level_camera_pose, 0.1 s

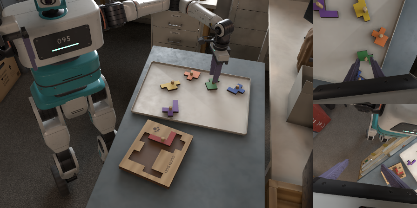R -424 618 705, 0 100 0, 87 0 48, 128. L 282 960 1088, -1 100 0, -14 0 99, 40. Base. Camera 1023, 1 73 69, 100 -2 0
R394654426500600500587500548128 L570740522499600500486500599040 B500500500

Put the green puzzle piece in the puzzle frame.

L571741523499600500485500599040
